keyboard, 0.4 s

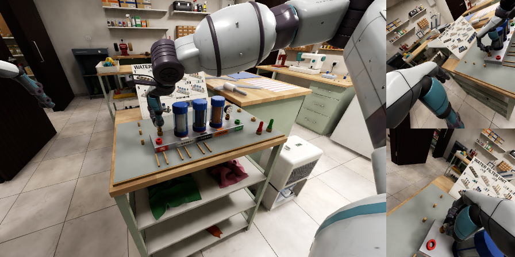R -137 276 511, -1 100 0, -43 0 90, 14, tips 22 43 152, 33 77 154, 10 77 153. L -444 164 343, 1 100 1, -14 1 -99, 119, tips 21 14 152, 30 -130 154, 6 -130 154. Camera 389, 0 52 85, 100 0 0

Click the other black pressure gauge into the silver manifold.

R> f9 x14
